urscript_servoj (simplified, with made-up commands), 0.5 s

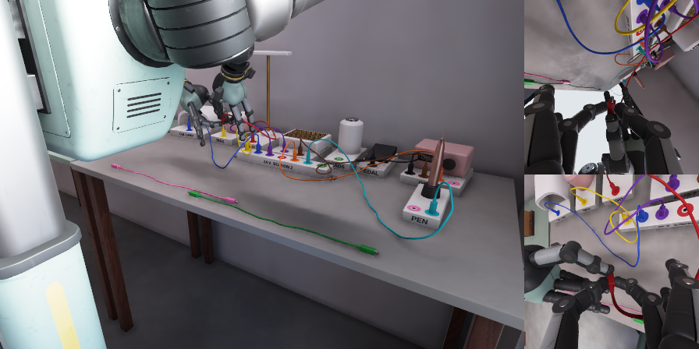R joints 111 23 -109 123 -46 -13 -84, 473 71 962, 31 46 -83, 12 -88 -45, 4, tips 0 -13 144, 23 82 143, 0 9 146, -23 81 144. L joints 91 64 -109 114 -22 30 -69, 483 93 952, 1 -88 -47, 77 -29 57, 8, tips 0 13 144, 23 -86 142, 0 -13 146, -23 -82 144. Torso joints 689. Base. Camera -255 -529 1180, 77 50 -39, 54 -84 -1
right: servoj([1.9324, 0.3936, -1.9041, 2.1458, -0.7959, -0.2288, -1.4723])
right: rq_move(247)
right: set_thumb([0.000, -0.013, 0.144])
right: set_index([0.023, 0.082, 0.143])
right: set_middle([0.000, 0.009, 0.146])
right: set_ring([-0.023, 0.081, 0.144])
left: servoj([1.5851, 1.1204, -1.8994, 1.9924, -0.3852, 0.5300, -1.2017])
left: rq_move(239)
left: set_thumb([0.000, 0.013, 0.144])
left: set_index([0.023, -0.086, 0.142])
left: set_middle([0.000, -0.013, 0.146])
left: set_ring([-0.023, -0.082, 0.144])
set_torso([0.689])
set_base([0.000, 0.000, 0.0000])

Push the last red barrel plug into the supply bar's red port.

right: servoj([1.9335, 0.3952, -1.9037, 2.1476, -0.7959, -0.2285, -1.4719])
right: rq_move(255)
right: set_thumb([0.000, 0.026, 0.115])
right: set_index([0.023, 0.079, 0.144])
right: set_middle([0.000, -0.043, 0.094])
right: set_ring([-0.023, 0.079, 0.145])
left: rq_move(216)
left: set_thumb([0.000, 0.021, 0.145])
left: set_index([0.023, -0.092, 0.138])
left: set_middle([0.000, -0.020, 0.146])
left: set_ring([-0.023, -0.091, 0.139])
set_base([0.000, 0.000, 0.0001])
